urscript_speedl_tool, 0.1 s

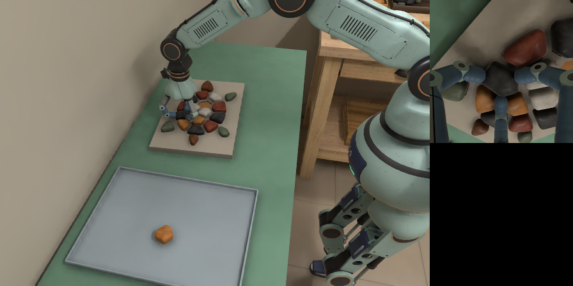R -113 740 906, 0 100 0, 99 0 16, 40, tips 0 -31 133, 24 13 132, -23 13 132. Base. Camera 765, -1 69 72, 100 1 0

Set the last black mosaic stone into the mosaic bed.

speedl(in_tool([0.000, 0.000, -0.009, 0.00, 0.00, 0.00]), a=5)
rq_move(180)
set_thumb([0.000, -0.020, 0.041])
set_index([0.030, 0.010, 0.000])
set_middle([-0.030, 0.010, 0.000])
set_base([0.000, 0.000, 0.00])
